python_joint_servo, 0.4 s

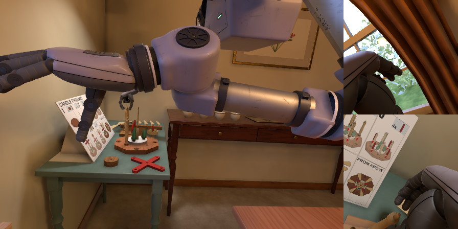R joints -2 50 79 48 -43 6, 453 -626 179, 1 1 -100, 97 -22 0, 33, tips 15 23 125, 23 70 125, 5 70 125, -11 40 66, -27 37 59. L joints -36 22 134 -29 -33 60, 388 333 342, 61 -1 -79, -77 -26 -58, 96, tips 15 12 123, 26 -105 124, 5 -106 125, -16 -106 122, -40 -102 103. Torso joints 679. Base. Camera 225 601 406, -6 -98 -20, -100 4 7
right.servo_j([-0.040, 0.877, 1.372, 0.842, -0.757, 0.098])
right.gripper.move(0.033)
right.move_thumb(0.015, 0.023, 0.125)
right.move_index(0.023, 0.070, 0.125)
right.move_middle(0.005, 0.070, 0.125)
right.move_ring(-0.011, 0.040, 0.066)
right.move_little(-0.027, 0.037, 0.059)
left.servo_j([-0.626, 0.392, 2.338, -0.506, -0.567, 1.039])
left.gripper.move(0.096)
left.move_thumb(0.015, 0.012, 0.123)
left.move_index(0.026, -0.105, 0.124)
left.move_middle(0.005, -0.106, 0.125)
left.move_ring(-0.016, -0.106, 0.122)
left.move_little(-0.040, -0.102, 0.103)
torso.move(0.679)
base.move(0.000, 0.000, 0.000)

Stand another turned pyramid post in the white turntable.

right.servo_j([-0.001, 0.828, 1.300, 0.819, -0.736, 0.045])
right.gripper.move(0.032)
right.move_index(0.023, 0.071, 0.125)
right.move_ring(-0.011, 0.040, 0.065)
right.move_little(-0.027, 0.038, 0.059)
left.servo_j([-0.626, 0.390, 2.338, -0.505, -0.567, 1.036])
